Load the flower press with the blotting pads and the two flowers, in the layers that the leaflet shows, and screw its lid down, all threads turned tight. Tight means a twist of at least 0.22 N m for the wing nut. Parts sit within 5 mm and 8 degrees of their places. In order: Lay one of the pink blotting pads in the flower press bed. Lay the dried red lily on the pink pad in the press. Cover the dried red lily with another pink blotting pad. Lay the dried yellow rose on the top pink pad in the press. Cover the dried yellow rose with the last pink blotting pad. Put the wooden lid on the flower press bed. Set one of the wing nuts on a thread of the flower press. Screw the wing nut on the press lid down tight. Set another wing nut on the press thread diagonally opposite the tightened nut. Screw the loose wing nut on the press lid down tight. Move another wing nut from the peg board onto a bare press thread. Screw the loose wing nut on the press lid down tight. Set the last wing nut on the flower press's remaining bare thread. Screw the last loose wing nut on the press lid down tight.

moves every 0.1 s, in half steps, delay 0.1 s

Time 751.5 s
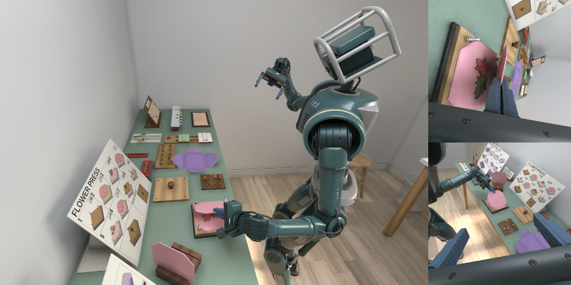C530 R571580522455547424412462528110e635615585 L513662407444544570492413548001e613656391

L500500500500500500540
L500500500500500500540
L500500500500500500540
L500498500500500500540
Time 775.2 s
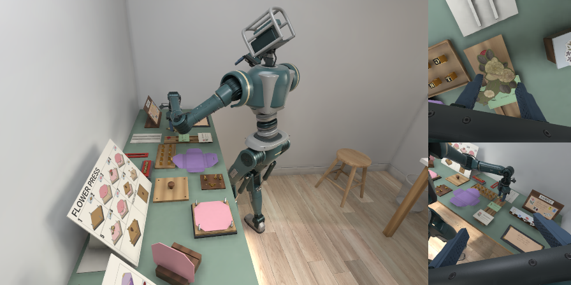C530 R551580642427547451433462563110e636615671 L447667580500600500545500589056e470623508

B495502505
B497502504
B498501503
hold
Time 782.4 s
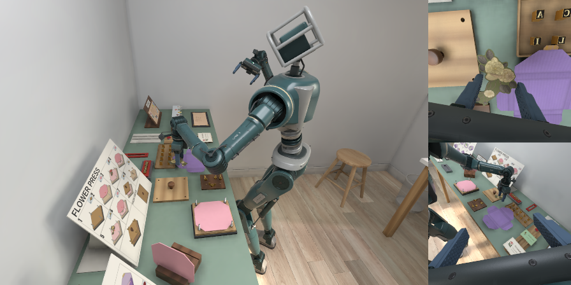C530 R547580583446547430416462539110e618615637 L468667490500600500514500599056e513623429

B491504510
B492504509
B492504508
B493503507
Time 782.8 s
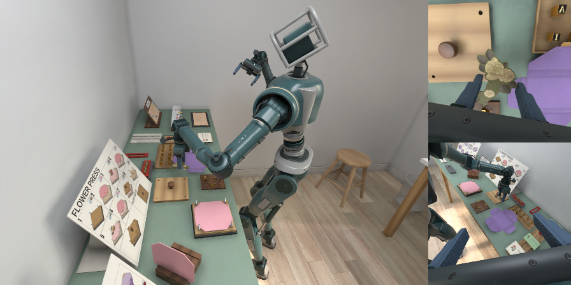C530 R548580577448547429415462536110e617615634 L472667483500600500511500599056e518623423

B494502506
B496502504
B497502503
hold
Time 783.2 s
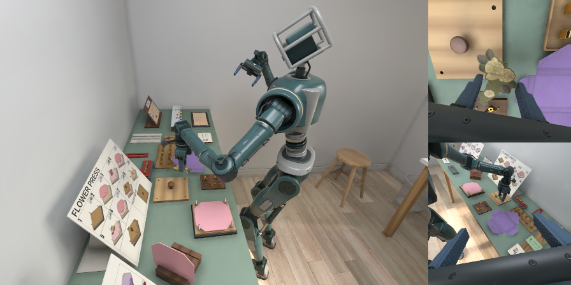C530 R548580574449547428415462535110e616615632 L474667479500600500510500600056e520623420

hold
B499500501
B497501503
B496502504
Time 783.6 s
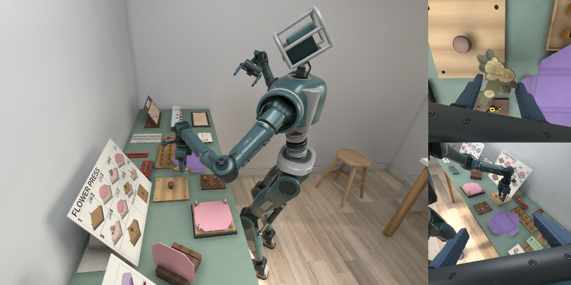C530 R548580574450547427414462535110e616615632 L474667478500600500509500600056e521623419

B495502505
B494503506
B494503507
B493503507
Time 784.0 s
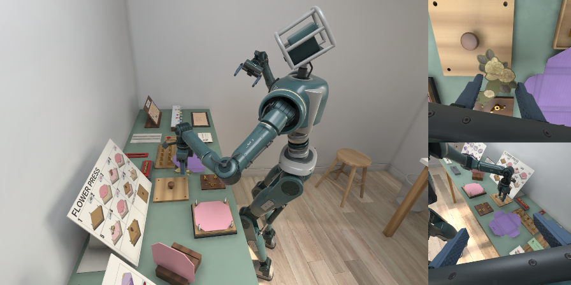C530 R549580571451547427414462533110e616615629 L476667473500600500507500600056e524623415

B492504508
B491504509
B491504510
B491504510
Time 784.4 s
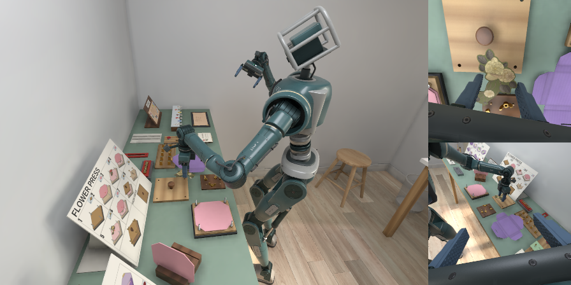C530 R549580567453547426413462531110e615615627 L479667468500600500505500600056e528623411

B491505509
B491504509
B491504509
B491504509
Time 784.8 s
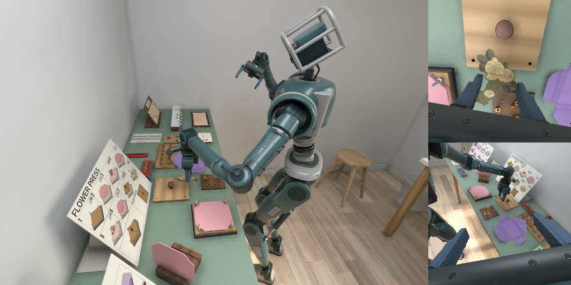C530 R550580561455547424412462528110e614615623 L483667459500600500502500600056e535623404

B492504508
B493503507
B494502506
B495502505
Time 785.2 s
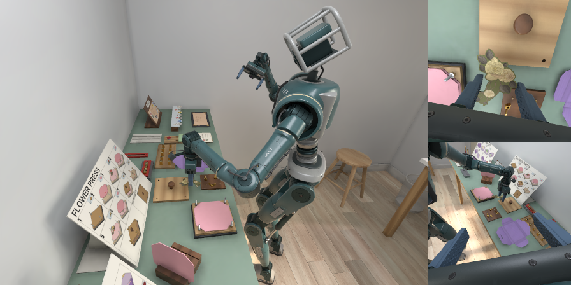C530 R551580556457547423411462526110e614615620 L487667454500600500499500600056e539623400

B497502504
B498501503
hold
B499501501
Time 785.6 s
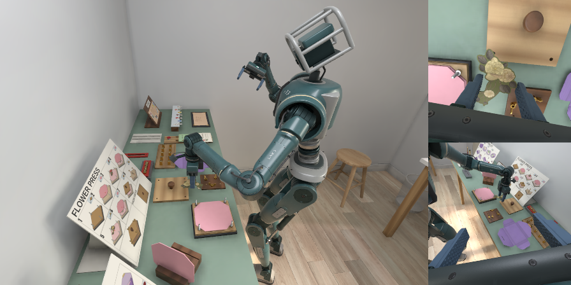C530 R552580554458547423411462525110e613615619 L488667451500600500498500600056e541623398

B498502502
B495502504
B493503507
B491504509
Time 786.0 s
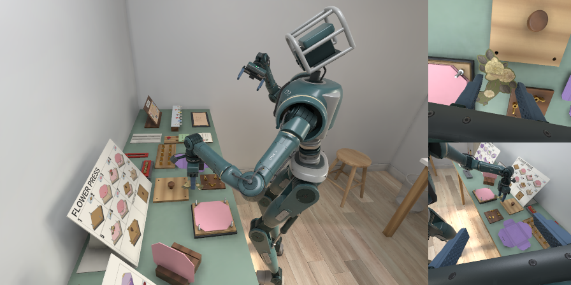C530 R552580553458547422411462524110e613615618 L490667449500600500497500600056e544623395

B489505511
B487506513
B487506514
B486506515
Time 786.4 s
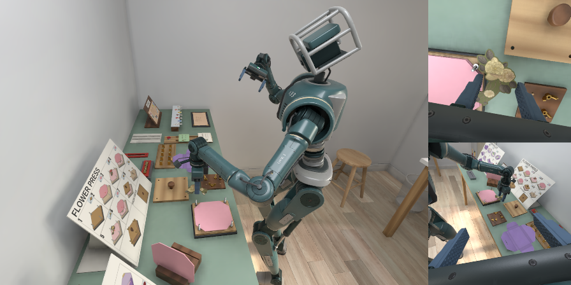C530 R554580546461547421410462521110e612615613 L495667440500600500494500600056e552623388

B486506515
B486507515
B486507514
B486506513
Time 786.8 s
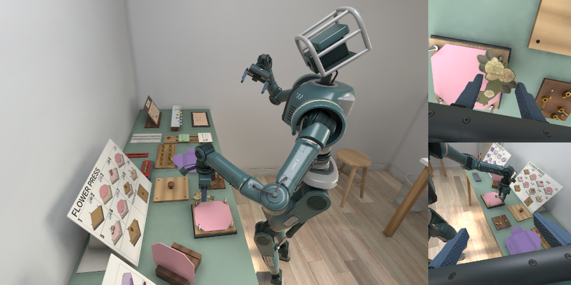C530 R557580538465547419409462517110e612615608 L503667429500600500489500599056e561623380

B488505512
B490504511
B492504509
B494503507
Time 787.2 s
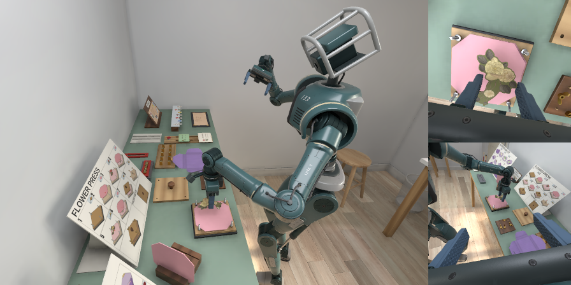C530 R559580532468547418409462514110e612615604 L509667421500600500486500599056e569623375

B496502504
hold
hold
hold
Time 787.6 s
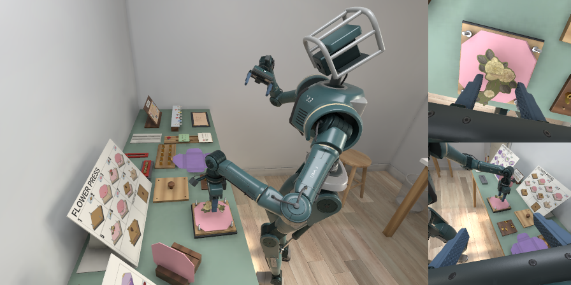C530 R560580530469547417409461513110e612615603 L511667419500600500485500599056e571623374

hold
hold
L504516500
L506532501500498500500
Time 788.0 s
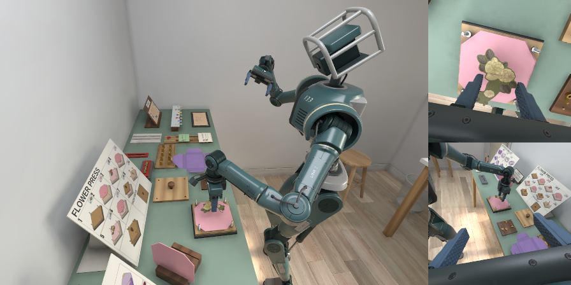C530 R560580530469547417409462513110e612615603 L511667419499600500485500599056e571623374

L504538500
L502536500
L502532500
L502524498
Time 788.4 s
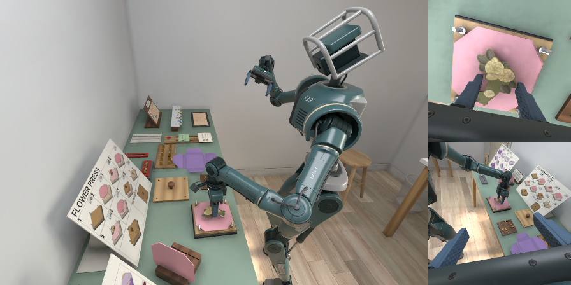C530 R560580530469547417409462513110e612615603 L512676419500600500484500599056e573626374

L500514500
L500504500500500500514
hold
hold
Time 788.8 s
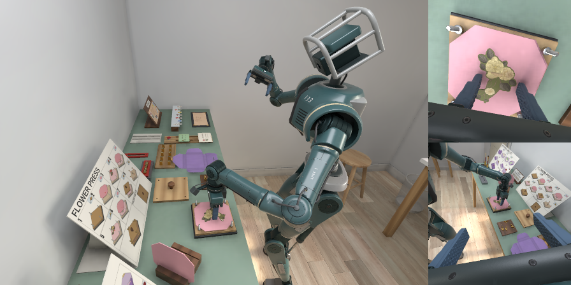C530 R560580530469547417409462513110e612615603 L512678419500600500484500599064e573626374

L500500500
L500498500
L500484500
L500468500
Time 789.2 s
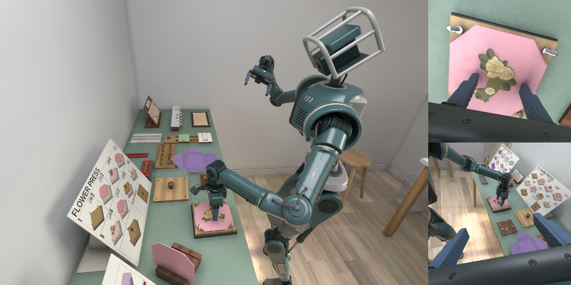C530 R560580530469547417409462513110e612615603 L512678419500600500484500599070e573626374

L500458500
L498454500
L498460500
L500472500
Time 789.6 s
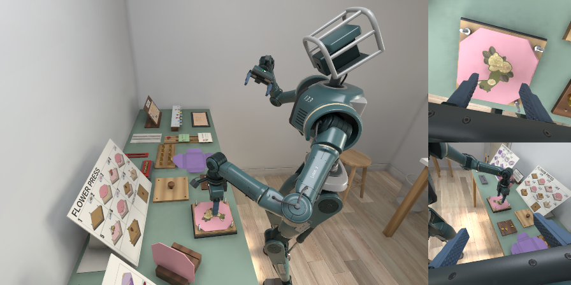C530 R560580530469547417409462513110e612615603 L512667419500600500484500599070e571623373

L500486502
L500496500
hold
hold
L494488481501504504460
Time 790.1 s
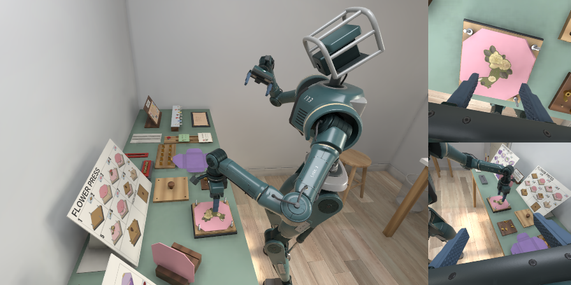C530 R560580530469547417409462513110e612615603 L512666419500600500484500599070e571622373

L485474460503510508460
L477462439504516513460
L471456426506520515465
L468456419506520517500e532454458
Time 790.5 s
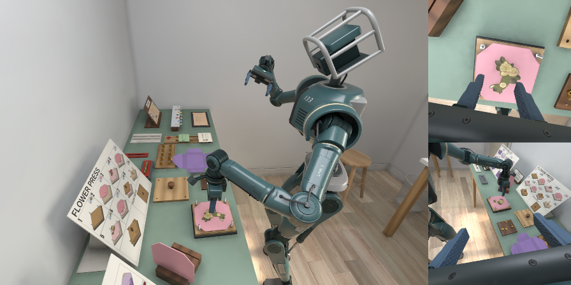C530 R560580530469547417409462513110e612615603 L507658407491600504495496600043e575614365

L466456415504522517500e533454462
L469458413504522519500e533450464
L467460413504522519500
L467464411502522518500
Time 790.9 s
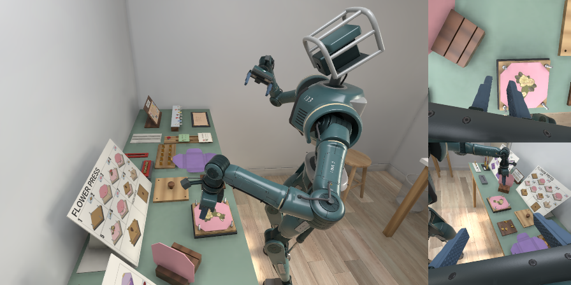C530 R560580530469547417409462513110e612615603 L501650390480598509510493599026e581606358

L467466411501522520500
L467468411499522522500
L467470411499522520500
L470476416500520518500e502496498
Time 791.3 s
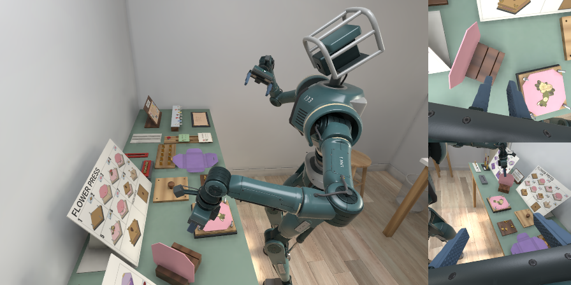C530 R560580530469547417409462513110e612615603 L492642368466593515530495595026e586596353

L473482424500518518500e498506502
L479488441498514514500e495512505
L485492460499510510500
L492498481497506506500
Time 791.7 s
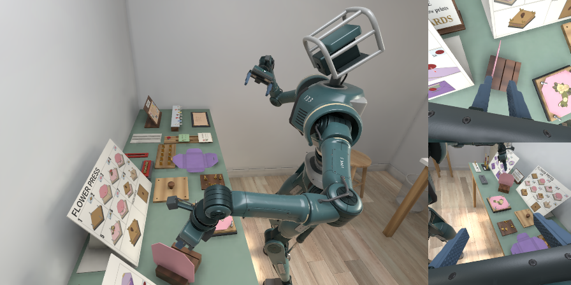C530 R560580530469547417409462513110e612615603 L488638355458589519539499592026e585597354

hold
hold
hold
L492520501
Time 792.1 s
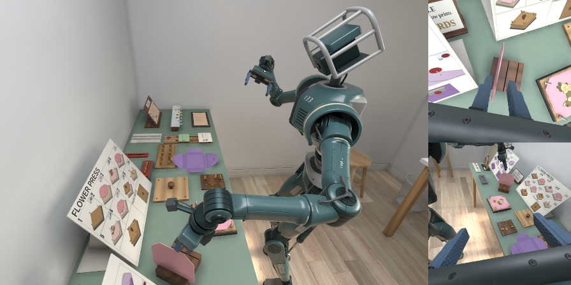C530 R560580530469547417409462513110e612615603 L487638354457588519541500591026e585598354

L483540504502498500500
L477548507
L477548507
L481542508
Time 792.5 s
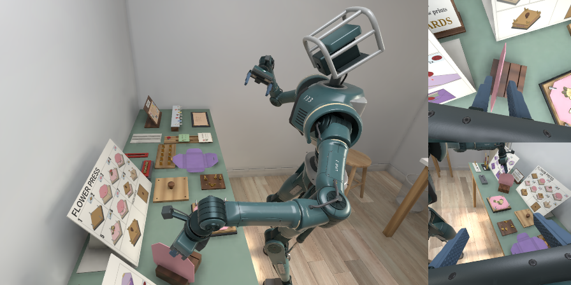C530 R560580530469547417409462513110e612615603 L483648355457588520540500591026e580604358

L487532508
L493516505
hold
L500500500
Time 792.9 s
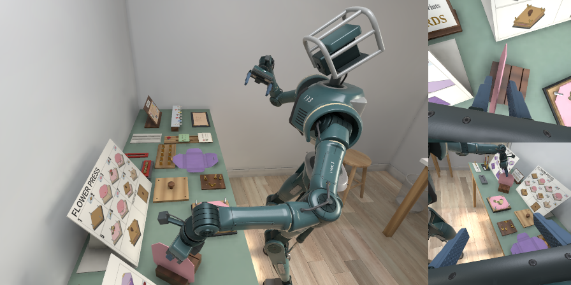C530 R560580530469547417409462513110e612615603 L481652356457588519540500592026e578607360

L500500500498500500474
hold
hold
hold
hold
